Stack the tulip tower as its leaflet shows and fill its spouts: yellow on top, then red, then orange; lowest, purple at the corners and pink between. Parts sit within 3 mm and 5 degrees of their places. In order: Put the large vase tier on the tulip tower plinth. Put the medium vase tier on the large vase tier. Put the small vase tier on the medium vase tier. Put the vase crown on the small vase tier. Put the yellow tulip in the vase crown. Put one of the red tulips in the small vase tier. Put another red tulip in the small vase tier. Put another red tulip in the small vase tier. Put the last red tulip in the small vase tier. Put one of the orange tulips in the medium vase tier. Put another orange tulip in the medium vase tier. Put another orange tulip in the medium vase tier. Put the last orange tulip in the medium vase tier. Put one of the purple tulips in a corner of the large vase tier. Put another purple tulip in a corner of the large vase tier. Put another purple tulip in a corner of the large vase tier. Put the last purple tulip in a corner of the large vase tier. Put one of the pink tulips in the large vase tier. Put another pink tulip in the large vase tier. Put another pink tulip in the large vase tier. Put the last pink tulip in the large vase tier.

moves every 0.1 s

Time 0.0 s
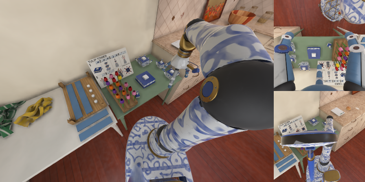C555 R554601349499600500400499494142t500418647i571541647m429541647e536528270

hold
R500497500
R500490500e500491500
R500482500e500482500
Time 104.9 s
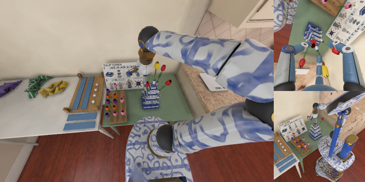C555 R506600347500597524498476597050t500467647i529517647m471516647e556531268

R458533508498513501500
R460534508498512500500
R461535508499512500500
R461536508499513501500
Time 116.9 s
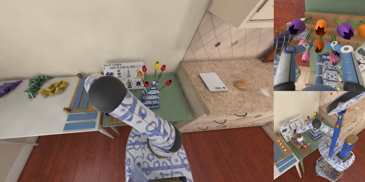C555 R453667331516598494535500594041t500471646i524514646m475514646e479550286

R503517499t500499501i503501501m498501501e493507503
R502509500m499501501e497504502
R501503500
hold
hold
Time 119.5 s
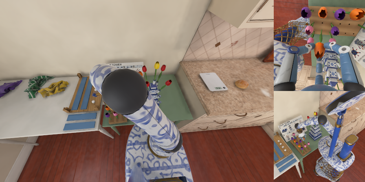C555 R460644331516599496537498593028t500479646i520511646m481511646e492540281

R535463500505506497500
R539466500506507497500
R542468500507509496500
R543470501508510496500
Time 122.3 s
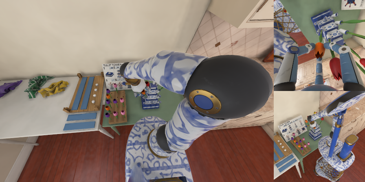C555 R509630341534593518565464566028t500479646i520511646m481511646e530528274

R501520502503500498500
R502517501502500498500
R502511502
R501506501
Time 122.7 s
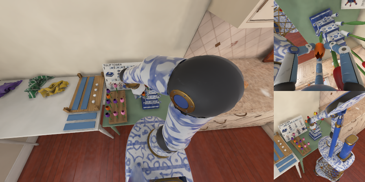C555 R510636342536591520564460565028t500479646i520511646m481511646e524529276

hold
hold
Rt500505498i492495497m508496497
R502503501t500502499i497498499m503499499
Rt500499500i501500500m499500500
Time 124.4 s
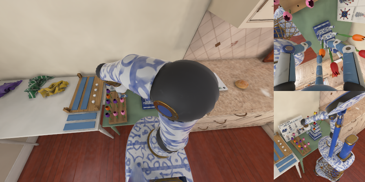C555 R483626339534591523563460566051t500467647i529517647m471517646e516530274

R450508505503494505500e465509496
R452515508504492508500
R455521510505490510500
R457524510506490510500
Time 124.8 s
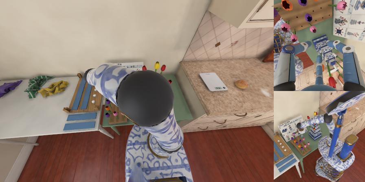C555 R462633343521592532559462571051t500467647i529517647m471517646e502534273

R457526508505491509500
R458528507505492508500
R459530507504493507500
R463532508504493507500
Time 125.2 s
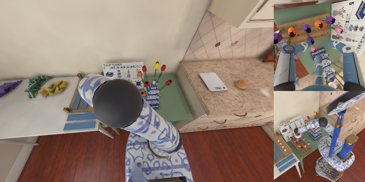C555 R444645346509592539555463575051t500467647i529517647m471517646e489541275

R469532510503494506500
R480527509502496504500
R490521508502498503500
R496512505
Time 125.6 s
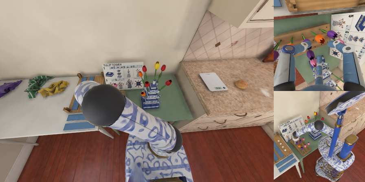C555 R436656350503591542553463576051t500467647i529517647m471517646e480548277

hold
hold
hold
R499509506t500501500i498499500
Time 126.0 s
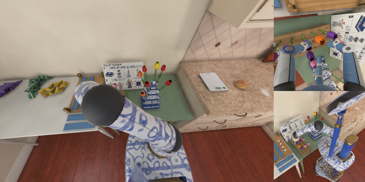C555 R436657350502591542553463576051t500467647i529517647m471517646e479549277

R498520512499499501500t500505499i494496498m505497499
R498525514t500502500i498498500m502499500
R499525513t500502500i497498500m502499500
R500521510t500505499i494497499m505497499
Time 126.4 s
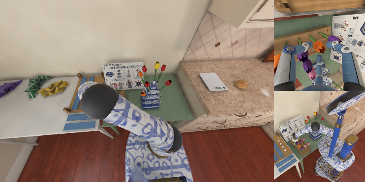C555 R435668356501591542553464577044t500470646i525514647m474515646e474555283

R500517508t500501500i500501500m500499500
R500509504i502501500
Rm498501501
R501500500
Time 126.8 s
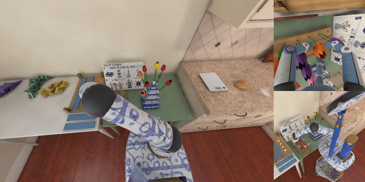C555 R435671357501591542553464577043t500471646i526515646m474515646e472558285

Rt500499500
hold
hold
R500499500t500505500i496498500m505497500
R500498500t500511500i491495500m510495500
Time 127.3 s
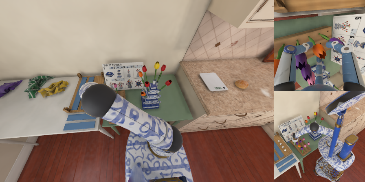C555 R435671357501591542553464577039t500473646i524514646m476513647e472558285

Rt500511500i490494500m511494500
Rt500509500i490494500
R500499500t500502498i498499498m504496497
R500497500t500505497i494497496m508493495
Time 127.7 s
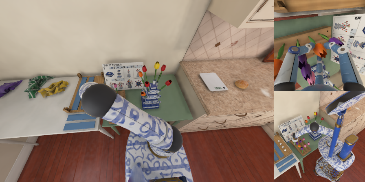C555 R435670357501591542553464577031t500477647i520511647m480513648e472557285

R500490500t500509495i490495493m512491492
R501482500i491495495
R501474500m511492494
R500470500
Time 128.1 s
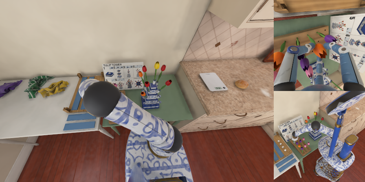C555 R435662357501591542553464577029t500477646i519511646m480512646e475554284

R500473500t500508497
R500480501
R500490501
R500497500
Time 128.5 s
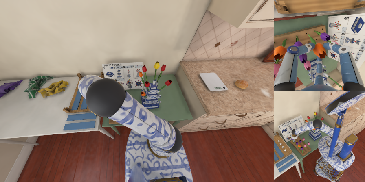C555 R435655357501591542553464577029t500477647i519510645m480512646e479550283

hold
Rt500509496i492497497m510491495
R501499501
R508493506
R516486512500499500500
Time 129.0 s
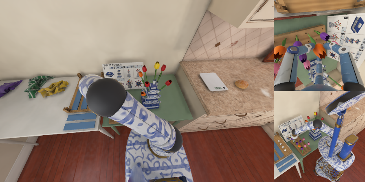C555 R437654358501591542553464577029t500477646i519511645m480512647e481549283

R527479519500498501500
R534475525500498501500
R537473527499498500500
R537472527499497500500
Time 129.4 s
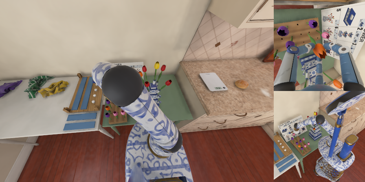C555 R450644368499591541551465579029t500477646i519511645m480512647e492542287

R537472528500497501500
R538473528500498501500
R539475527499497501500m510490495
R540475527499496501500
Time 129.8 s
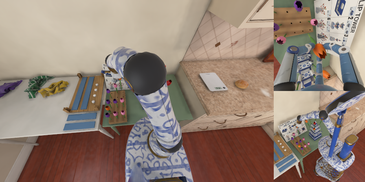C555 R466632380495591540548467581029t500477646i519511645m480512647e504537291

R541476527499495502500
R541477526498494502500
R542478526498492503500i494496497
R543479526498491503500
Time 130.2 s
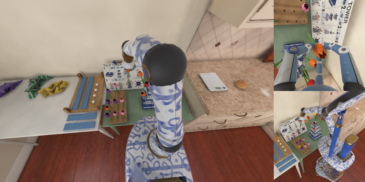C555 R484622391488592537541471586029t500477646i518511645m479511647e515535295

R544481525498490504500
R545483524497489504500
R547484522497488505500
R549486519497487505500
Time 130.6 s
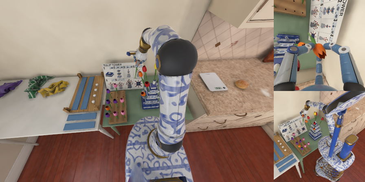C555 R503614401476592530528476593029t500477646i518511645m479511647e524536303

R551487515497487505500
R551489511497487505500i495496498m511491494
R553490506497488505500
R554492501497488505500
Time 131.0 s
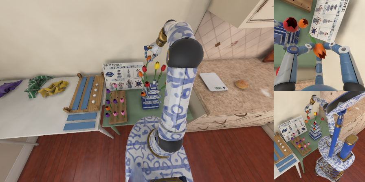C555 R525609405465591521511482598029t500477646i519510645m480511647e534541312

R553494495497488504500
R552496491497489504500
R552500488497489504500
R549506486497489505500
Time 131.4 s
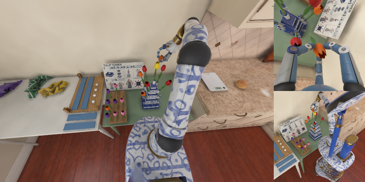C555 R548607401456589510495486599029t500477646i519510645m480511646e546547319

R538515486497490504500
R525522486497492503500
R511520490498495502500
R502516494
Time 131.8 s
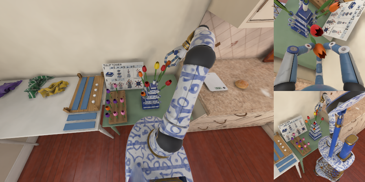C555 R559615396450587502484489598029t500477646i519510645m480511646e554551322

R498511496500499500500
R497508497i495497498
R498508498
R498507498
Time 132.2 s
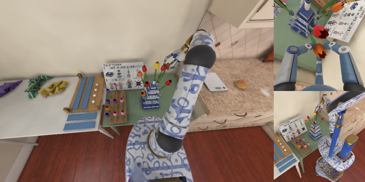C555 R559619394450587502483489598029t500477646i519510645m480511646e554551321

R499504499
hold
R500500500
hold
R499500500
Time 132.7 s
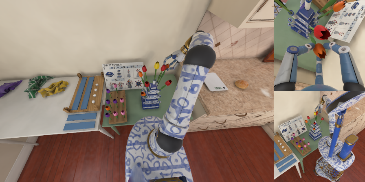C555 R558620394450587502483489598029t500477646i519510645m480511646e553551321

R496503501499499499500i495498499
R493506502498499498500
R494507501
R498507500e495502503
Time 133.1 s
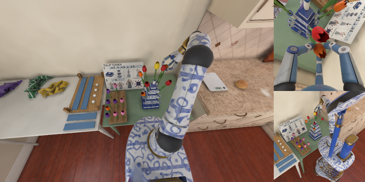C555 R556623394452588499482491598029t500477646i519511646m480511646e552551322

R500508500
R498510500
R498512499499500500500
R499515497498500501500
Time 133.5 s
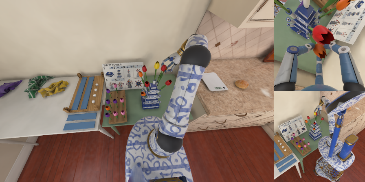C555 R556627394452588499482491598029t500477646i519511646m480511646e551552324

R499518497498500502500
R498520498498500502500
R498517498498500501500
R498512498
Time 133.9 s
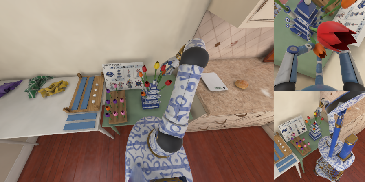C555 R555635393450586496482494598029t500477646i519511646m480511646e552555326

R499506498
hold
hold
hold
R500501500499499501500t500505498i498499499m505495497
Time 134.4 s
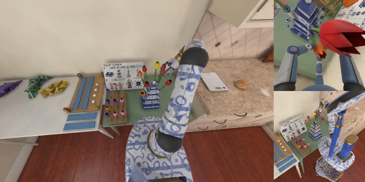C555 R555636393450586496483494598029t500478646i519511646m480512646e552555326

R500500500t500500501i499500500m501500500
R500500500500500500500t500499500i501500500m499500500
R500499500t500498500i501501500m499500500
R500499500t500498499i502501500m498500500
